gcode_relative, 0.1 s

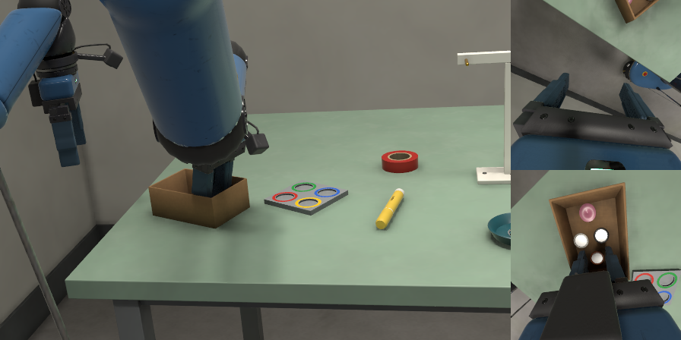R 619 26 28, 6 23 -97, 97 -24 0, 35. L 594 247 116, 2 -1 -100, -89 -46 -1, 94. Camera -401 -494 480, 86 37 -34, 36 -93 -10

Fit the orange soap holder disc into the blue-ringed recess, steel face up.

T1 G91 G1 X-0.1 Y0.3 Z-2.3 A0.1 B-0.1 C0.0 S35.0
